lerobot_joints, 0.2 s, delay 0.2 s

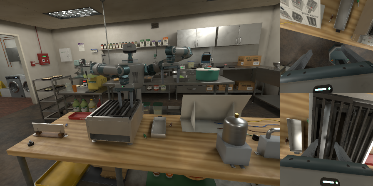R joints 103 12 -101 62 -76 89 -115, 742 -70 197, 0 -1 -100, -29 -96 1, 70. L joints 129 52 -113 106 -65 93 -124, 548 319 310, 0 0 -100, 10 -99 0, 128. Torso joints 654. Base. Camera 1680 -41 553, -96 8 -27, 10 99 -6
{"right_j1.pos": 103.0, "right_j2.pos": 12.4, "right_j3.pos": -101.0, "right_j4.pos": 62.0, "right_j5.pos": -75.6, "right_j6.pos": 88.8, "right_j7.pos": -114.9, "right_grip.pos": 55, "left_j1.pos": 129.4, "left_j2.pos": 51.5, "left_j3.pos": -112.8, "left_j4.pos": 106.0, "left_j5.pos": -65.1, "left_j6.pos": 92.6, "left_j7.pos": -124.0, "left_grip.pos": 100, "t1.pos": 653.9, "forward.pos": 0.0, "left.pos": 0.0, "turn_left.pos": 0.0}

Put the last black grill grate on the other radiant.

{"right_j1.pos": 102.6, "right_j2.pos": 12.5, "right_j3.pos": -101.1, "right_j4.pos": 62.4, "right_j5.pos": -75.9, "right_j6.pos": 88.4, "right_j7.pos": -114.7, "right_grip.pos": 47, "left_j1.pos": 129.5, "left_j2.pos": 51.6, "left_j3.pos": -112.8, "left_j4.pos": 106.2, "left_j5.pos": -65.2, "left_j6.pos": 92.6, "left_j7.pos": -123.9, "left_grip.pos": 100, "t1.pos": 654.4, "forward.pos": 0.2, "left.pos": 0.1, "turn_left.pos": 0.0}
